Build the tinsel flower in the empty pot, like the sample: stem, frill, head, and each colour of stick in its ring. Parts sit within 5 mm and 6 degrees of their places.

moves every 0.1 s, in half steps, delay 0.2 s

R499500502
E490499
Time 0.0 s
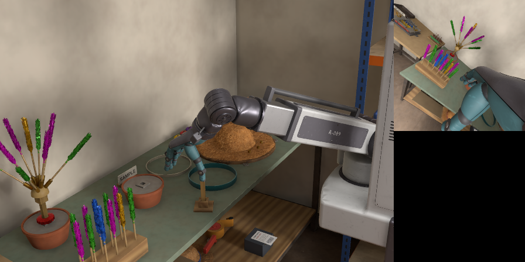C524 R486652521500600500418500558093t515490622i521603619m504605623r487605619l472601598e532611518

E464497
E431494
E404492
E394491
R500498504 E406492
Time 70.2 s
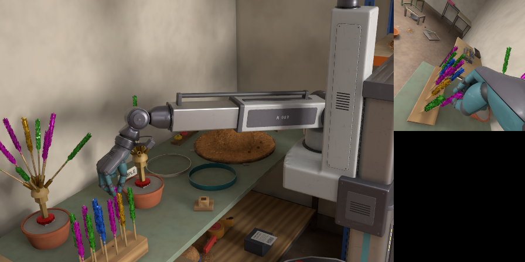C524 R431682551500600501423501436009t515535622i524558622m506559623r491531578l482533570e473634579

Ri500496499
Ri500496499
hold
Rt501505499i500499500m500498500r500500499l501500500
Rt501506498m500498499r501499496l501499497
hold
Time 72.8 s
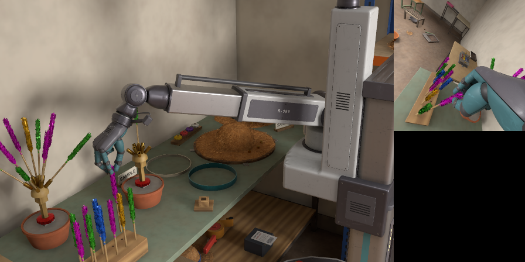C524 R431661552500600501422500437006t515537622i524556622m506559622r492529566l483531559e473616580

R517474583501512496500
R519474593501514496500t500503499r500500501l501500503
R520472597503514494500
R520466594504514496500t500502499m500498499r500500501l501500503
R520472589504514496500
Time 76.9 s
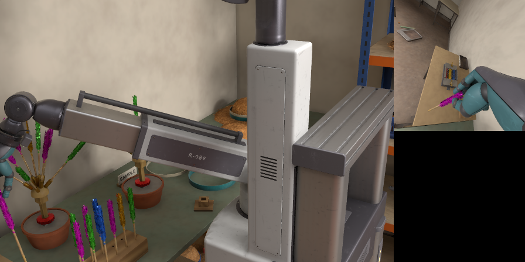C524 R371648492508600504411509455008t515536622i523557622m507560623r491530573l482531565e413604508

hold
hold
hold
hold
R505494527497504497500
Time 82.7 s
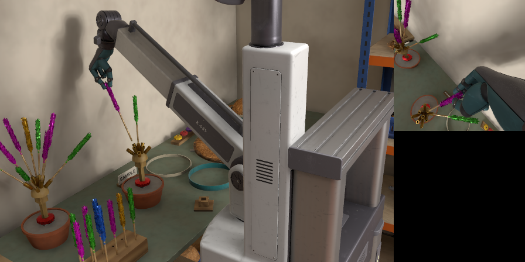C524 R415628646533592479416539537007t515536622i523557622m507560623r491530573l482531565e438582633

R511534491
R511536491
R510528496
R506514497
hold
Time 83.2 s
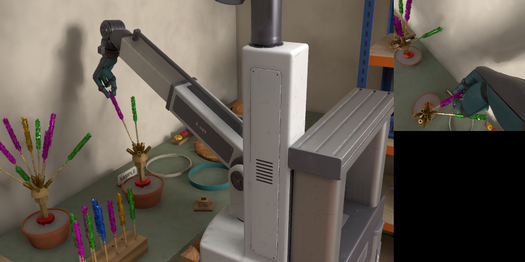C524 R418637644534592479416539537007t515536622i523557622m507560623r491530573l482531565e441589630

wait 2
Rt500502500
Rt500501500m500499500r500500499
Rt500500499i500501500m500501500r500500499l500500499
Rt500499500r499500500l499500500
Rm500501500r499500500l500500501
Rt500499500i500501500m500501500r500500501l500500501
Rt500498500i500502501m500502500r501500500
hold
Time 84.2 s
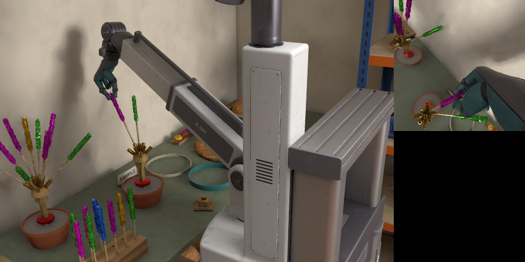C524 R418637644534592479416540537010t515535622i523558622m507561623r491530573l482531565e441590630

Rt500501500i500502500m500499500r500500501l501500502
R494486506t500497500i500505501m500502500r500501503l500501502
R487466510t500495500i500507501m500505500l500501502
R482454507500502500500m500505500r500501503l500501502
R480454500l500501504
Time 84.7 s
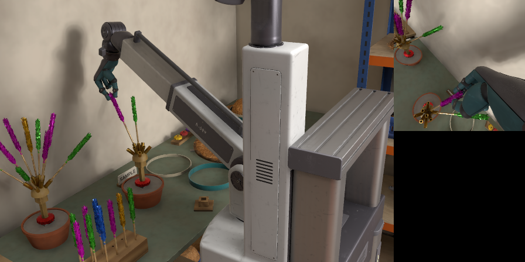C524 R418635644534592479416540537015t515533622i523562623m507563623r491531575l482531566e440587631

R483460475499508501500
R487466441496514504500
R493476412494520506500
R495490398494522506500
R496500394496524504500
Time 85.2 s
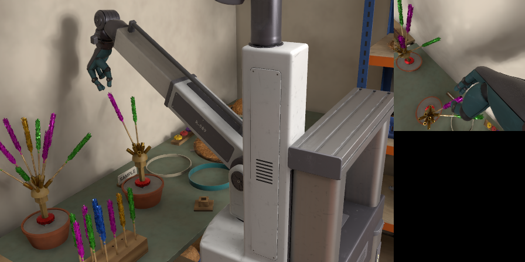C524 R413624634529592474419538544023t515529622i523566623m507567623r491531578l482532570e438579622

R499508394494526503500
R502516394494526503500
R503520395497526503500
R505526397499526501500
R504532398499526501500
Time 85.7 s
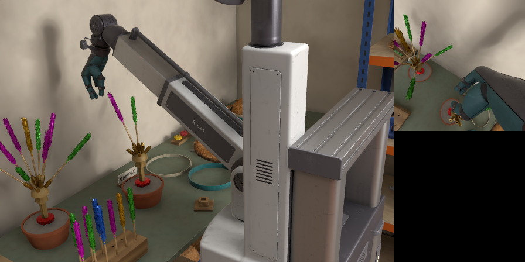C524 R413626608520592466428537559023t515529622i523566623m507567623r491531578l482533570e442583595

R504538398501524501500
R502540400503524500500
R504544401504524501500
R502546402507522501500
R499548402508520500500
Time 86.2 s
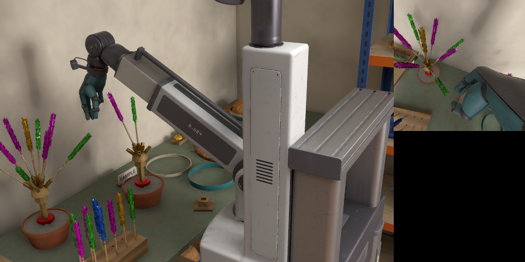C524 R413635581511593465444535575023t515529622i523566623m507567623r491531578l482533570e446593567

R495550404510520498500
R494550403513520498500
R494550403516520498500
R491550403517518500500
R488550403517518500500
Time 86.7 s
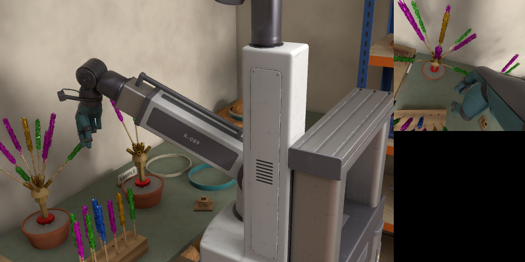C524 R413648555505596473459526587023t515529622i523566623m507567623r491531578l482533570e446605538

R487548404517516500500
R487548404518516501500
R485550408518516501500
R484550413518516501500
R486546434513512501500
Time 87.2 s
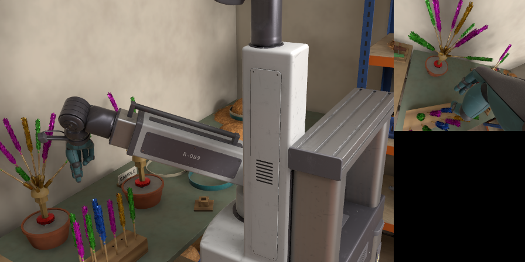C524 R409661529501600491474509596023t515529622i523566623m507567623r491531578l482533570e442619508

R492540459509510503500
R497526483504506501500
R498512496
hold
hold
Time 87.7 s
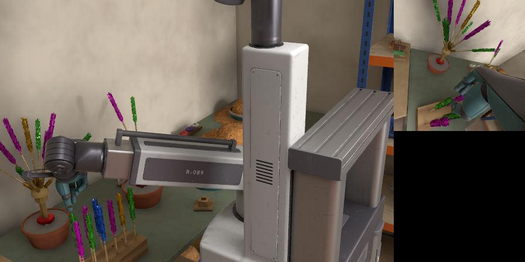C524 R407671516499600501483499599023t515529622i523566623m507567623r491531578l482533570e439627496

hold
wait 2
R500498506
hold
R499500504
hold
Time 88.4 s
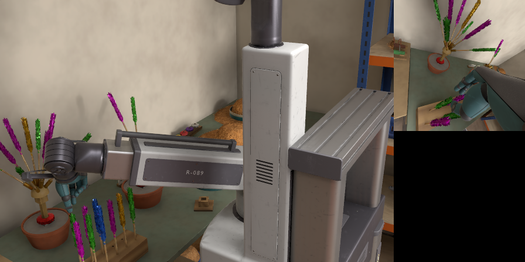C524 R407671517499600500483500598023t515529622i523566623m507567623r491531578l482533570e439627496

hold
R500514506
R500528508
R500536506
R499536504
R500534503
R500526503
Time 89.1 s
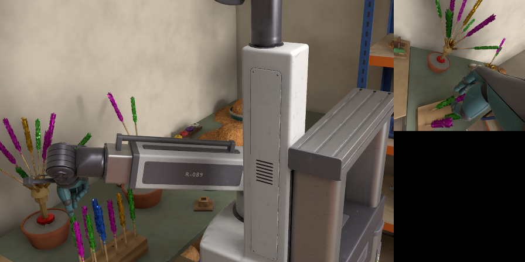C524 R407677517500600500483500598023t515529622i523566623m507567623r491531578l482533570e439632497

R500514503
hold
hold
Rt500503500i500493499m500496500
Rt500505501i500492499m500495500
Rt500505500m500495500
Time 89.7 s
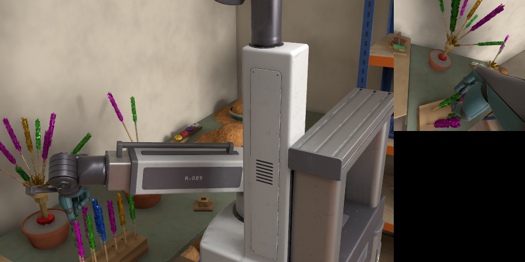C524 R407681517500600500483500598023t515529622i524566623m507567623r491531578l482533570e440635497

Rt500505500i500495499m500495500
Rt500505500i500495499m500495500
Rm500495500
Rt501499500i500501500m500495500
Rm500494500
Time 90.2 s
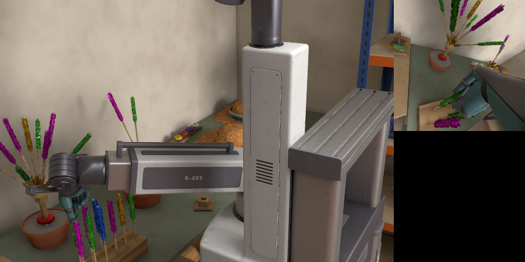C524 R407681517500600500483500598009t514535622i524557622m507559623r491531578l482533570e440635497

Rt501506498i499497499m500499499
Rt501513496i499494498m499498498r500499496l501499498
Rt500510497i499496499m500501499l501499496
Ri499496499m500498499r500499496l502499496
Ri499494499r500499496l502499496
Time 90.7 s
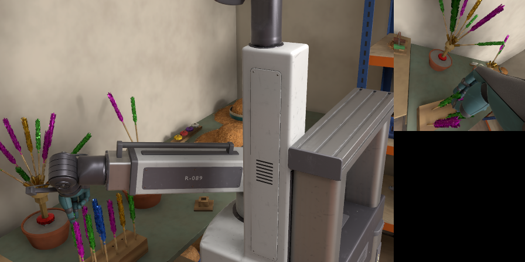C524 R407681517500600500483500598006t515536622i524558622m506556623r491531577l482532569e440635497

Rr500499496l501500496
Rt501508497r500499496l501499496
R499490501t501509497r500499496l501500497
R499470501t502509497m499497498r500499496l501500497
R500448503r500499496
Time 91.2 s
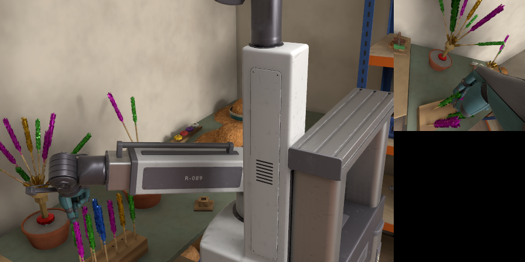C524 R407681517500600500483500598006t514536622i524557622m507556623r492529571l483531562e440635497

R500432503t502510497r500499496l500500498
R500432503m500498499r500500496l500500498
R499446504t502511496i498494498m500498499
R499468504m500497499r500500497
R499486504i498493498r500500497
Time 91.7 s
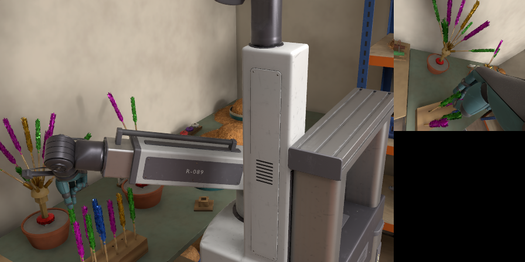C524 R407667517499600500483500598005t514536622i524557622m506556622r492528566l483531558e439622496

hold
Ri499492498l501500500
hold
R497490509t502508497i499494498m500499499
R495468517500496497500t502507498i499495499m500499500r500501499l500500501
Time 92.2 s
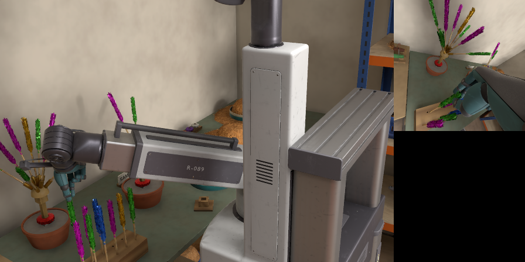C524 R407664517500600500483500598005t514536622i524557622m506555622r492528565l483531557e439621497

R489448537500490494500t502506498m501500500r499501500l500500503
R484438563500484492500t501505499i499496499r499501501l500500504
R483434581501482487500r499501502l501500505
R486434589501478484500t501505499r500501503l501500505
R491436591501478482500i499497499m500501500
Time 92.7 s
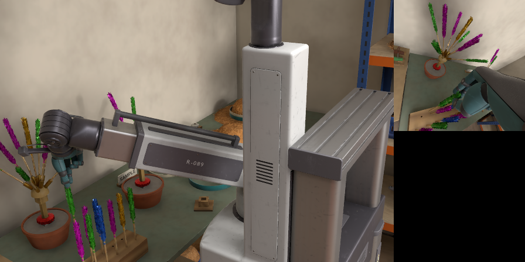C524 R404651529506600500473501596006t514535622i524557622m507556622r492529567l483531559e435610506

R496436591504476479500r500500502l500501504
R500436589505476477500t502505498
R503438589505476474500m500499500r500500501
R506442589504478470500l501500502
R507444588505478469500t502504499
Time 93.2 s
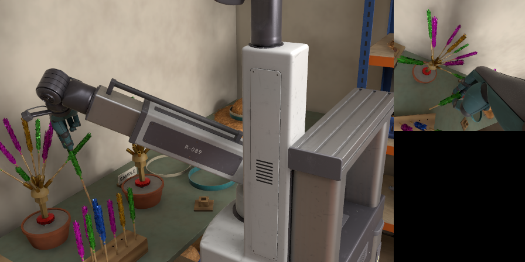C524 R404634552525597505454507588007t514535622i524557622m507557622r492530571l482531564e430594525

R505450590504480467500
R502458593502482469500r499500500
R492472598499482469500l500501502
R482484602498482468500
R471498605497484472500
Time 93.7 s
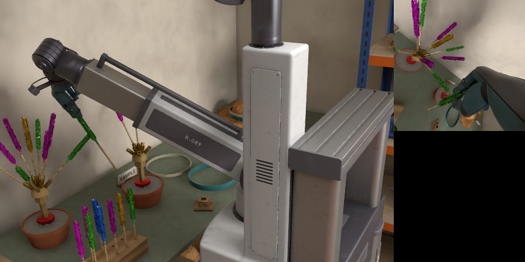C524 R406622573547587512444519580007t514535622i524557622m507557623r492530572l483531564e421583545

R464510604495486476500
R455520601494488480500
R450528596493488485500
R445536592493490490500
R444542587491490492500
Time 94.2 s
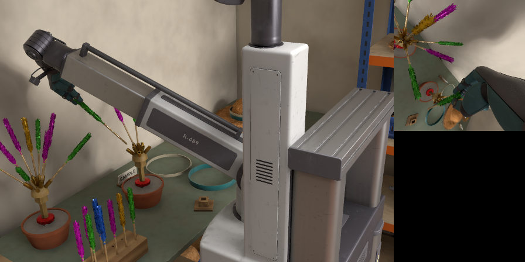C524 R398623599564575515440537571007t514535622i524557622m507557623r491530573l482532565e404585569

R445544580493490493500
R453544569494490494500
R469538550494492497500
R486532529497494497500
R499520513499494499500
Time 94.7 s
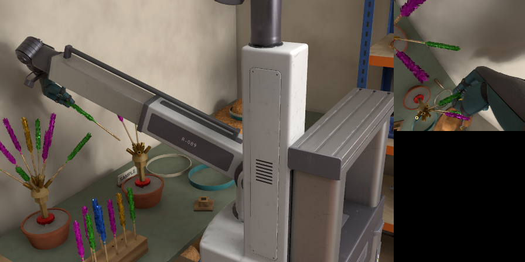C524 R385634620569571516438547563007t514535622i524557622m507557623r491530573l482532565e390593588

R502510504
hold
hold
hold
hold
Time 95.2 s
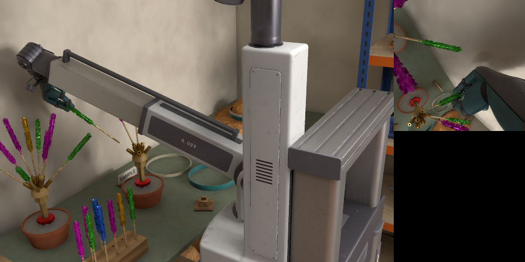C524 R384637622569570517436548560007t514535622i524557622m507556623r491530573l482532565e390595590

hold
R501500499
hold
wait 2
R510512501497502497500
R520524500496504496500
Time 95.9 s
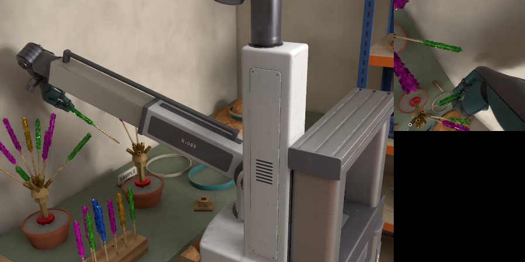C524 R384637622569570517436548560007t514535622i524557622m507556623r491530573l482532565e390595589

R524526501497504497500
R520520502
R516516504
R516516504
R521518507
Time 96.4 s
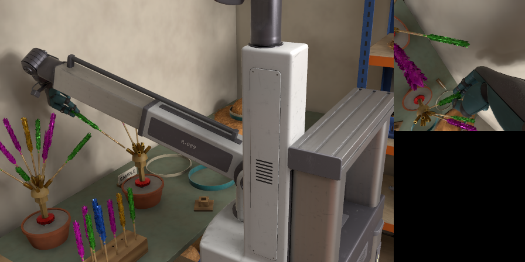C524 R389643622571569514439550561007t514535622i524557622m507556623r491530573l482532565e393600590

R524524507
R527526507
R523522505
R516512504
R506504503
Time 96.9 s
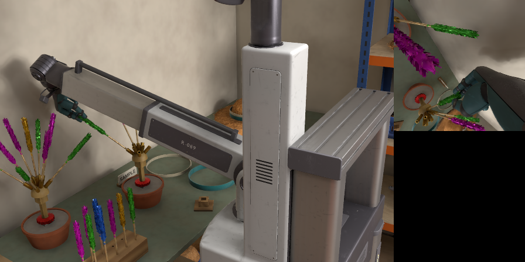C524 R395649623571569514439551561007t514535622i524557622m507556623r491530573l482532565e399605590

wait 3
Rt500503499i500499500
Rt500501500i500499500r500500499l501500500
Rt500499500i500501500m500501500r500501500l499500500
Rr500499500l500500501
Rt500499500i500501500m500502500r500499500l500500501
Rt500498500i500502500m500502500r500499500l501500500
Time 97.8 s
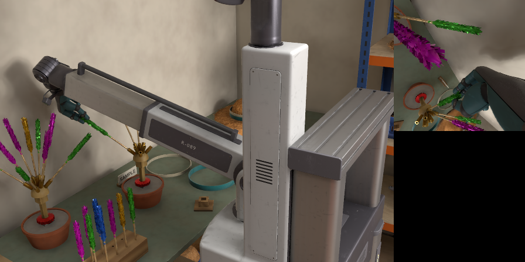C524 R396649623571569514439550561009t514534623i524558622m507557623r491531573l482531565e400606590

Rt500496500i500504501m500504500
Rt501497500m500504500r500501500
Rt501500499r500501502l500501502
Rr500501503l500501504
R494494500t500500499i500503500m500503500
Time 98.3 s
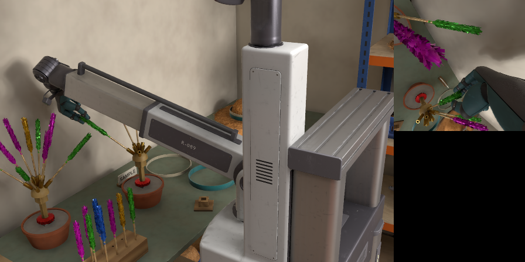C524 R396649623571569514439550561017t514530623i524562623m507562623r491530574l482531565e400606590

R477478498t500496500i500505500m500505500r500501502l500500503
R470466496
R477460498t500498500
R489460500l501501501
R496458502
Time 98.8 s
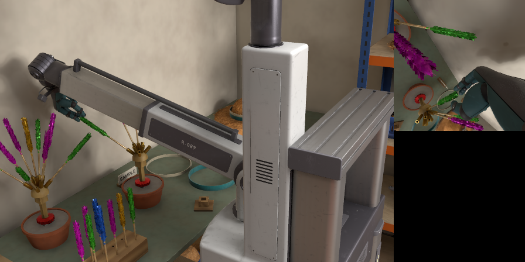C524 R391644622571569514439550561023t515528622i524566623m507567623r491532578l482532570e395600590

R500464503
Rl500500501
hold
R501500501
hold
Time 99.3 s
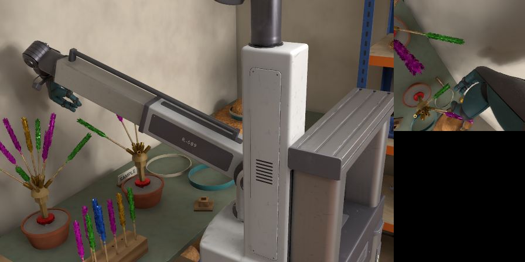C524 R391637622571569514439550561024t515528622i524567623m507567623r491532578l482532570e394594590

B497500500
B486498500
B471495501
B456493501
B447492501
R503498500500500500500 B444491501
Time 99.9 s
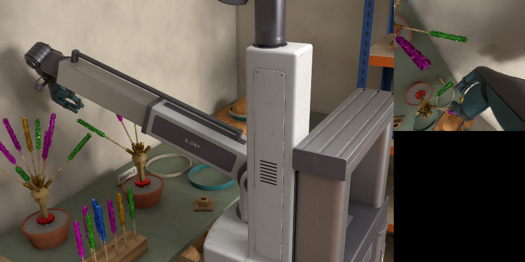C524 R397637618571569514439551561024t515528622i524567623m507567623r491532578l482532570e404594585

B449491501
B458493501
B472496500
hold
hold
